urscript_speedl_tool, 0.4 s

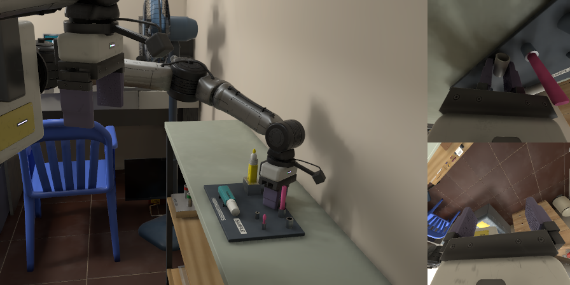R -157 181 621, 0 100 0, -18 0 -98, 94. L 173 533 1047, -7 100 -4, -63 -7 -77, 24. Base. Camera 1377, 1 34 94, 100 -4 0

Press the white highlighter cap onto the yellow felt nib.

speedl(in_tool([0.000, 0.000, 0.000, 0.00, 0.00, 0.00]), a=5) # right
rq_move(0) # right
speedl(in_tool([-0.001, 0.001, -0.015, 0.00, 0.01, 0.02]), a=5) # left
rq_move(255) # left
set_base([0.000, 0.000, 0.000])
